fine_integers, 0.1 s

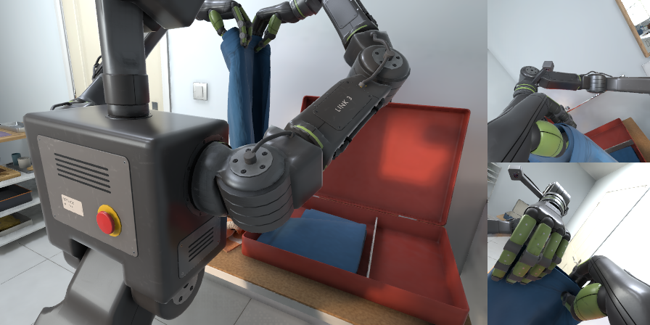R 473 4 545, -1 41 -91, 17 90 41, 0, tips 17 46 121, 22 62 126, 4 58 125, -12 54 122, -27 56 109. L 368 3 549, 0 -50 -86, -14 85 -50, 0, tips 14 -47 121, 21 -59 126, 4 -57 125, -13 -52 122, -27 -54 109. Base. Camera -284 -370 501, 84 44 -33, 48 -88 4
47300,424,54506,-2539,-30206,-6527,0,1714,4626,12105,2219,6174,12579,353,5828,12456,-1242,5448,12160,-2750,5574,10922,36828,288,54932,2116,-29906,8104,0,1400,-4710,12129,2077,-5890,12592,397,-5716,12496,-1275,-5219,12218,-2735,-5368,10933,0,0,0

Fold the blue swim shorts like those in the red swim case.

47310,401,54556,-2550,-30201,-6525,0,1808,6477,11177,2034,4367,11875,411,5178,12157,-1233,5473,12118,-2746,5569,10923,36788,286,54963,2125,-29899,8119,0,1795,-6707,11119,1974,-4099,11874,462,-4940,12154,-1265,-5162,12196,-2708,-5332,10922,-10,13,1
